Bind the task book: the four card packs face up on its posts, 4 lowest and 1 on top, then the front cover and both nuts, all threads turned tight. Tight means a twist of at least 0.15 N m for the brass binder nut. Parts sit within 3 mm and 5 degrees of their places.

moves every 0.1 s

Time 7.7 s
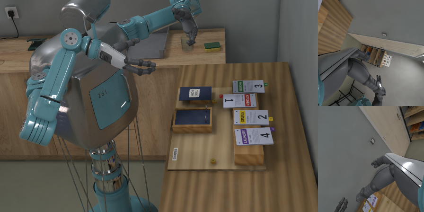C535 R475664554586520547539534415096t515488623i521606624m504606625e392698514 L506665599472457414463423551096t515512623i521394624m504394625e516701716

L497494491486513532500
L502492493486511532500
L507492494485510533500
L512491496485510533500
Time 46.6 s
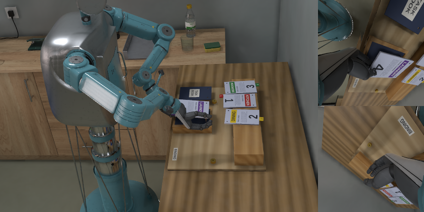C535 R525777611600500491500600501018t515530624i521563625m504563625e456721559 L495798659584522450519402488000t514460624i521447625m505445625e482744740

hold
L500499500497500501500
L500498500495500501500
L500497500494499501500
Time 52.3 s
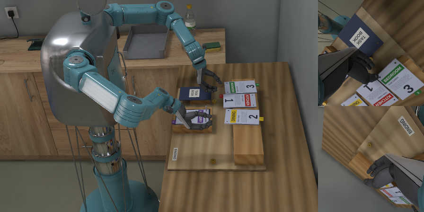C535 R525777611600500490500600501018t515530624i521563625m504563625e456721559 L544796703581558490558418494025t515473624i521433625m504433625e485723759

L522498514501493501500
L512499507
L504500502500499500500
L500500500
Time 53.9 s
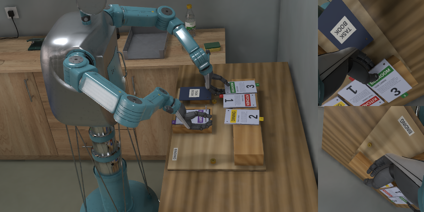C535 R525777611600500491500600501018t515530624i521563625m504563625e456721559 L552804706588548496548412498025t515473624i521433625m504433625e485728756

L502501500499500494500
L502501500499500494500t500498500i500502500m500503500
L502501500500500494500t500497500m500502500
L502501500500500494500t501485496i500509497m500505498
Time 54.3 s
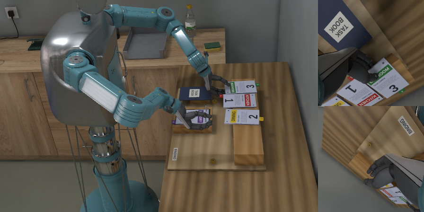C535 R525777611600500491500600501018t515530624i521563625m504563625e456721559 L553804706592540496540408498021t515471624i521435625m504435625e484730757

L503501500500500494500t500499500i500501500m500501500
L503501500500500494500t501490497i500507498m500504498
L502501500500500495500t500506502i500497502m500500501
L502501500499500495500t500498500i500501500m500501500
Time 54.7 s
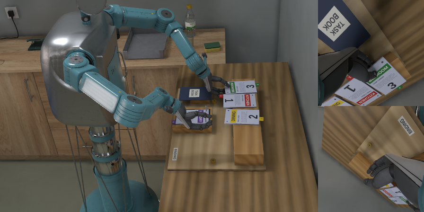C535 R525777611600500491500600501018t515530624i521563625m504563625e456721559 L555804706594532496532405498012t516465623i521439625m504438625e484731757

Lt501490497i500506498m500504499
L501500500500500499500t500504501i500499500m500499500
Li500497501
Lt499508502i500494502m500500501
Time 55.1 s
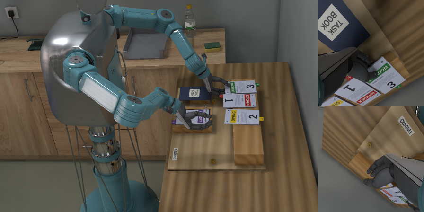C535 R525777611600500491500600501018t515530624i521563625m504563625e456721559 L555804706595531496531405499015t516467624i521438625m504437625e483732757

Lm500503501
hold
Lm500505500
Lm500505500
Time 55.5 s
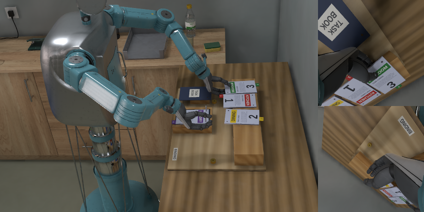C535 R525777611600500491500600501018t515530624i521563625m504563625e456721559 L555804706595531496531405499016t515469624i521436625m504441625e483732757

Lm500505500
Li500501500m500500499
Lt501485496i500511497m500504498
Lt503471488i499520492m500508495
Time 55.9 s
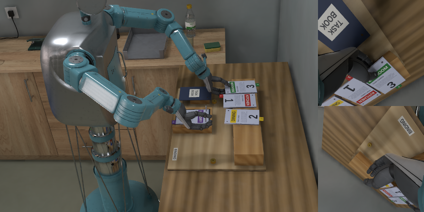C535 R525777611600500491500600501018t515530624i521563625m504563625e456721559 L555804706595531496531405499005t515463623i521441624m504444625e483732757

Lt505463480i499525488m500512493
Lt504470484i499518491m501513493
Lt504471484i500519491m501514493
hold
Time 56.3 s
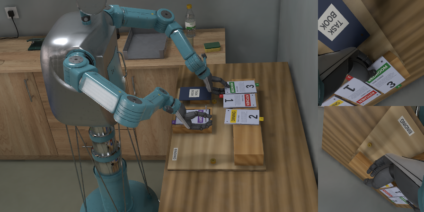C535 R525777611600500491500600501018t515530624i521563625m504563625e456721559 L555804706595531496531405499000t515459621i519444623m504445625e483732757

Lm500515492
Lt505471484
hold
hold
R499500502500493500500t500499500i500502500m500502500 L499498500500500497500
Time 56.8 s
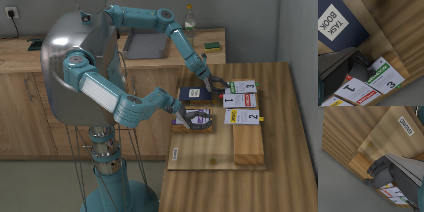C535 R525777611600500491500600501018t515530624i521563625m504563625e456721559 L555804706595530496530405498000t514459622i516444623m503445624e483732757

R498500504500486500500 L498495500499500494500
R496501505499478500500m500501500 L497493500499500492500
R496501507499472500500t500499500 L497491500499500492500i503520490
R496501508499469500500 L495487500500500490500
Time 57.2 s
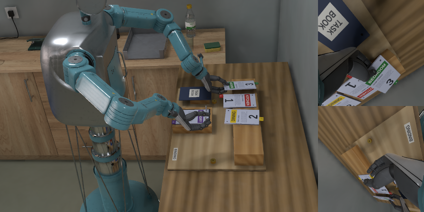C535 R524777614598500519500600500020t515530624i521565625m504565625e449718553 L554801706598521496521402499000t516460622i517444623m503447624e482733759

R496501509499469501500 L493482500500500489500t503471484m502511494
R497500509499468501500 L490479497499503488500
R498500509500468501500 L488478494499506489500t501470483i498518491
R498501510500468500500 L488485493499514493500e495491518
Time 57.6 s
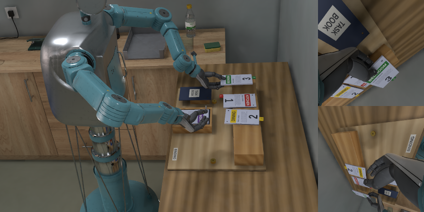C535 R522778620576501565500600499021t515529624i521565625m504565625e445711549 L549791704599504489504400499000t518460622i522445623m507447624e480733764

R498501511499468501500 L490491494500522497500
R498501511499468501500 L490494492501527499500
R499500512499468501500 L489494490501528499500
R499500512499468500500e519504515 L488494488500528499500
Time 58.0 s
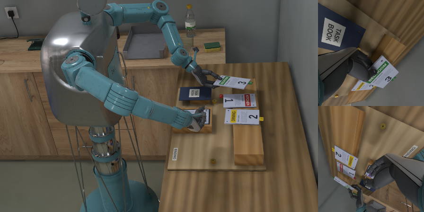C535 R520778625545503589500600497021t515529624i521565625m504565625e451705554 L545789700591502458502400498000t518460622i522445623m507447624e477727773

R500500512499469500500e518513515 L488494488500527499500
R499502512499470501500e519520517 L488494487501528499500
R499501512499472501500e521517521 L489494487501528499500
R499501509499478501500 L490494487500528499500
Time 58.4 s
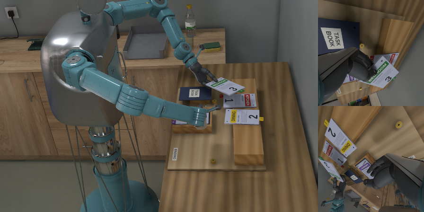C535 R518779631499505600501600495021t515529624i521565625m504565625e459711561 L539786693563502423499400497000t518460622i522445623m507447624e476720777

R499500507500485501500 L490494486500528499500
R499500504500492500500 L489494485501527499500
L490493485501527499500
L490493485501528500500
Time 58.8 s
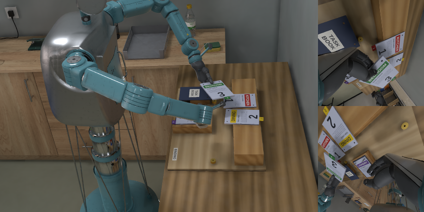C535 R518779632488505599501600495021t515529624i521565625m504565625e463713566 L533783686529502404496400497000t518460622i522445623m507447624e480712773

L490494485501528500500
L490494484500528499500
L490494484500527499500e509506481
L490494485500525499500t500470483e508510482
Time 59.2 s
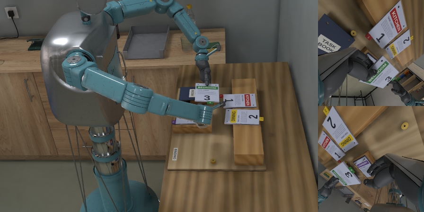C535 R518779632489505599501600495021t515529624i521565625m504565625e463713565 L528781679489503401494400498000t518460622i522445623m507447624e485710764

L492495487501521500500e507511483
L494496489500516500500
L495498493500511500500
L497498497
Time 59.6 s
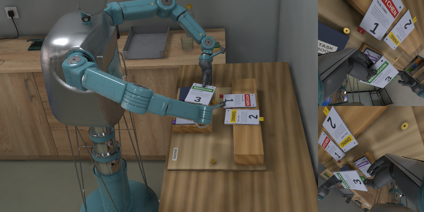C535 R518779632489505599501600495021t515529624i521565625m504565625e463713565 L525780675469504405493400498000t518460622i522445623m507447624e487714758

L499499499500502500500
hold
hold
hold
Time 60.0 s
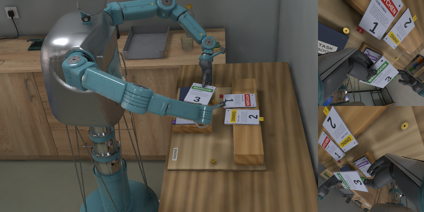C535 R518779632489505599501600495021t515529624i521565625m504565625e463713565 L525779675468504405493400498000t518460622i522445623m507447624e487714757

R499500505500501504500
R498499511500501507500
R498499515501501507500
R498500518501501505500
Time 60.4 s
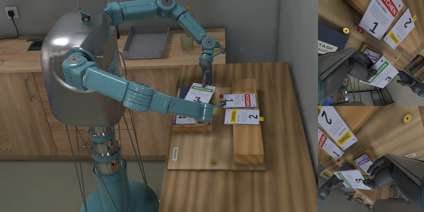C535 R517778637490503599493600496021t515529624i521565625m504565625e464713567 L524779675468504405493400498000t518460622i522445623m507447624e487714757

R497500519500501503500
R498500520 Lt499470483
R498500519
R498501516
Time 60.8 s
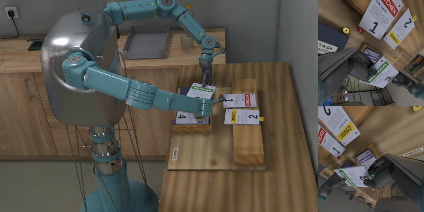C535 R516778645490503599491600496021t515529624i521565625m504565625e466713570 L524779675468504405493400498000t517460622i522445623m507447624e487714757

R499500509
hold
hold
R500500500t500503500i500498500m500497500
Rt500505500i500496500m500495500
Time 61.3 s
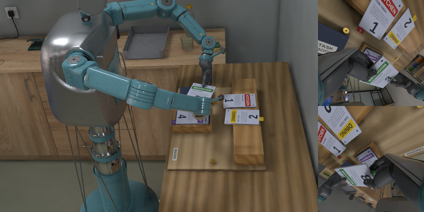C535 R516778646491503599491600496020t515529624i521565625m504564625e467713571 L524779675468504405493400498000t517460622i522445623m507447624e487714757

hold
Rt500504500i500496500m500495500
Rt500504500i500496500m500495500
Rt500504500i500496500m500495500
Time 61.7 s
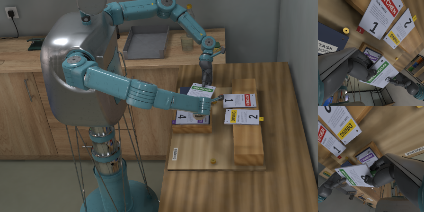C535 R516778646491503599491600496008t515535624i521559625m504557625e467713571 L524779675468504405493400498000t517460622i522445623m507447624e487714757

Rt500504500i500496500m500495500
Rt500504500i500495500m500495500
Rt500499500i500495500m500500499
Ri500495500
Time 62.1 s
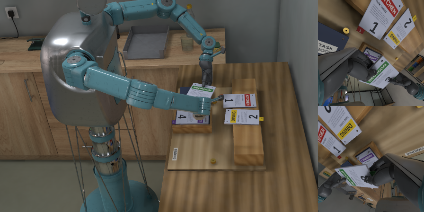C535 R516778646490503599491600496004t515536625i521555626m504555626e467713571 L525779675468504405493400498000t517460622i522445623m507447624e487714757

Rt501509497i499496498m501496498
Rt503526490i499487494m501490497
Rt505539480i498479488m501486494
Rt506541477i498475486m501485492
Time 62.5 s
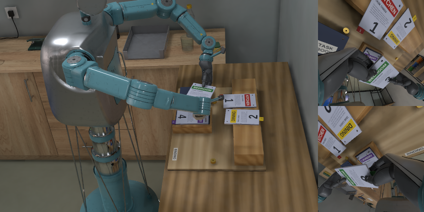C535 R516778646490503599491600496000t516539624i521553625m504554625e467713571 L524779675468504405493400498000t517460622i522445623m507447624e487714757

hold
hold
Rt506539477m504485492
hold
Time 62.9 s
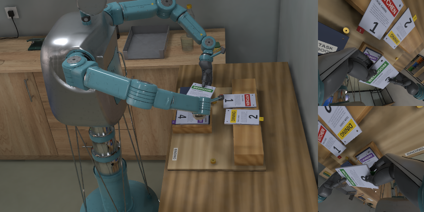C535 R516778646491503599491600496000t515539624i521553625m501553625e467713571 L524779675468504405493400498000t517460622i522445623m507447624e487714757

hold
Lt499484493i499509496m499507496
Lt501500500i500501500m500501500
Lt500501500i500499500m500499500
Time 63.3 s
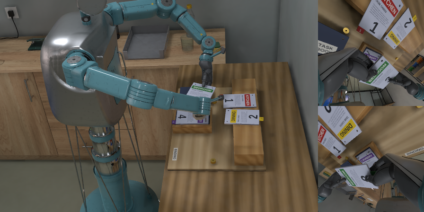C535 R516778646490503599491600496000t515539624i521553625m503553625e467713571 L524779675468504405493400498002t518462623i522444623m506447624e487714757

Lt500501500i500498500m500498500
Lt499501499i500498500m500497500
Lt499502500i500497500m501497500
Lt499502500m501497500
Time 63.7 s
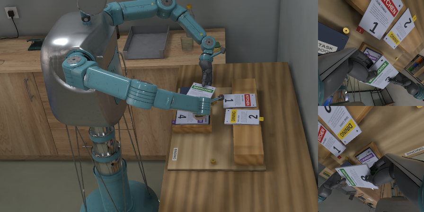C535 R516778646491503599491600496000t515539624i521554625m503553625e467713571 L524779675468504405493400499007t517464622i522441623m507443624e487714757

hold
L502500506
Rt505538478m502484491 L506500517
R498501499500501500500 L508499525500497500500
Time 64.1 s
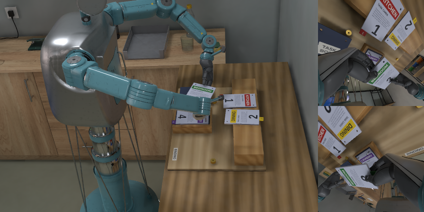C535 R516778646491503600491600496000t515539624i521554625m504553625e467713571 L526779680469504405493400498009t517465622i522440624m507442624e487714758

R495501496500503500500 L508499527500492500500
R492501496500507500500e491491488 L506499524499485500500t499502501i500499501m499497501
R490501500499513500500 L503499519499476500500t499503501i500498501m498496501
R489502506498519500500 L500499516499470501500t499504501m498496501
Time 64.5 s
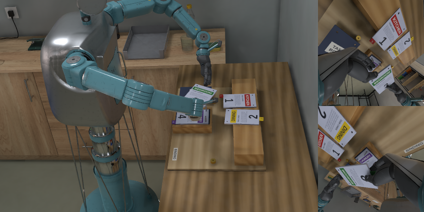C535 R513779646505504600491599496000t516539624i521553625m506553625e464710567 L529779689494503400494400498013t517467623i522439624m506439625e482712770

R487503510498524500500 L499499515498468501500t499503501i499499501m498497501
R486504513498526500500 L500498514498468500500t499502501i499499501
R486504514498526500500 L501499514499468501500
R486504514498526500500 L502499514499468501500i500499500
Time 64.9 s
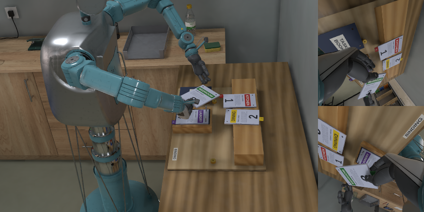C535 R509781650536507593489599497000t516539624i521553625m506553625e461705563 L530778694534501406496400498017t516469624i521438625m505437625e474709781

R486505513498526500500 L502499514499468501500
R486507514498527500500e513508516 L502499513499468500500e494507507
R484509516498527500500e513525516 L503499512499467500500e499512500
R482511517497526500500e512539519 L503500512499467501500
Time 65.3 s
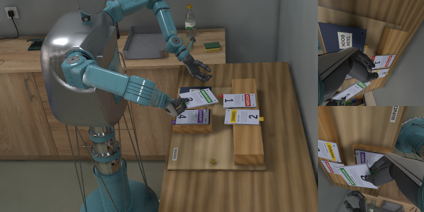C535 R503784656571510569488599498000t516539624i521553625m506553625e466708569 L533778702577500436498400498018t516469624i521437625m505437625e472712783

R481513516497526499500i498476487m499483490e513546526 L503499512499468500500
R483513515498525499500e513544534 L504499511499469500500
R485512514498522499500e511539537 L504499511499469500500
R488509511498518500500 L504498509499473500500
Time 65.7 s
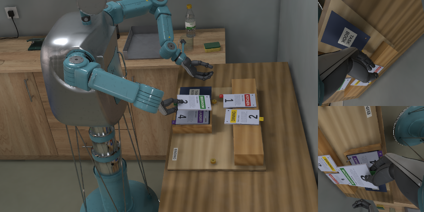C535 R496790661590512542488599499000t516539624i522553625m505553625e471726582 L535778708597500475499400499018t516469624i521437625m505437625e476716777

R491507508499513500500 L503499506499480500500
R495503505500508499500 L502499504499488500500
L501500502
R500500500500501500500
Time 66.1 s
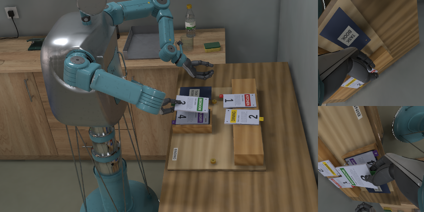C535 R494791663594511533488599500000t516539624i522553625m505553625e472732589 L536777710599500490500400500018t516469624i521437625m505437625e479719772

hold
hold
hold
R500506500498499500500
R500512500497498500500
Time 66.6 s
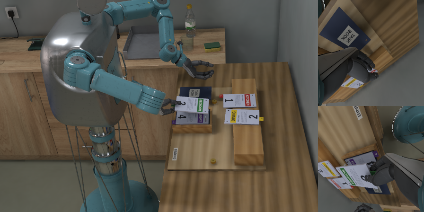C535 R495793663593513533487599498000t516539624i522553625m505553625e472733589 L536777710599500489500400500018t516469624i521437625m505437625e479719772

R500514500497498500500
R500512500498499499500
R500511500498499499500
R499510500499499499500
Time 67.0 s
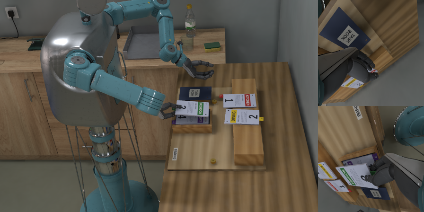C535 R495798663593513535488599495000t516539624i522553625m505553625e471735591 L536777710599500489500400500018t516469624i521437625m505437625e479719772

R499509500500500499500
R500508499
R500505500t504538479m500483489
R500503500500500502500
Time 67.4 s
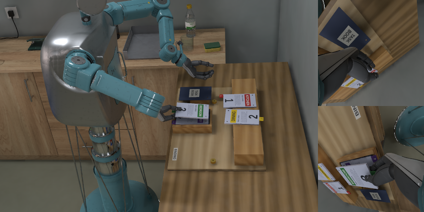C535 R494801663593512534489599495000t516539624i522553625m505553625e471737591 L536777710599500489500400500018t516469624i521437625m505437625e479719772

R501501500500500503500
R501500499500500503500
hold
R500500500500500501500
